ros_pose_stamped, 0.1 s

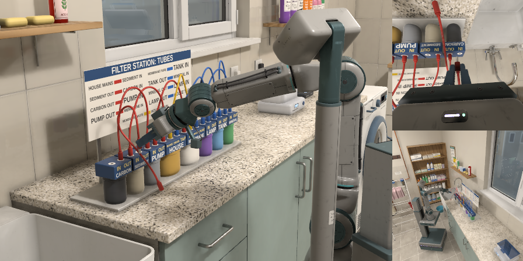R 401 390 1110, 64 50 -58, -62 78 -1, 13. Base. Camera -928 884 1523, 86 -43 -26, -45 -89 -2
pose: {position: {x: 0.4015, y: 0.3895, z: 1.1104}, orientation: {x: -0.294, y: 0.839, z: 0.147, w: 0.433}}
gripper: {position: 0.0126}
base: {forward: 0.0000, left: 0.0000, turn_left: 0.000}

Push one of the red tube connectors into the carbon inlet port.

pose: {position: {x: 0.4270, y: 0.4250, z: 1.1022}, orientation: {x: -0.261, y: 0.850, z: 0.130, w: 0.438}}
gripper: {position: 0.0005}
